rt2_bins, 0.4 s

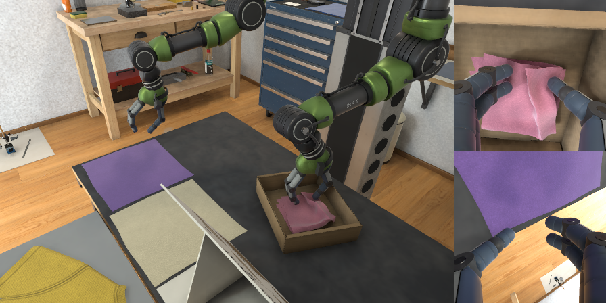R 591 -273 69, 42 -3 -91, 90 -8 42, 37, tips 0 -27 146, 12 26 147, -12 27 147. L 312 208 24, 3 -1 -100, -93 36 -3, 41, tips 0 30 146, 12 -29 147, -12 -29 147. Base. Camera 826 645 617, -43 -70 -58, -86 51 1

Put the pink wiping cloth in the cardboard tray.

0 128 128 128 128 128 128 181 128 128 128 128 128 128 128 128 128 128 128 125 128 128 128 170 128 128 128 128 128 128 128 128 128 128 128 128
